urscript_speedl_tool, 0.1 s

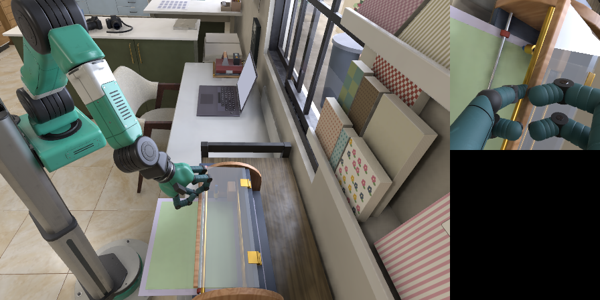R -55 598 489, 51 82 26, 73 -57 36, 0, tips 0 -1 148, 18 11 108, -18 11 108, -18 -11 109. Camera 746, 2 66 75, 100 -3 0

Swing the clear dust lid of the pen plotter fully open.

speedl(in_tool([-0.010, 0.093, -0.101, 0.00, 0.00, 0.00]), a=5)
rq_move(255)
set_thumb([0.000, 0.000, 0.000])
set_index([0.000, 0.000, 0.000])
set_middle([0.000, 0.000, 0.000])
set_ring([0.000, 0.000, 0.000])
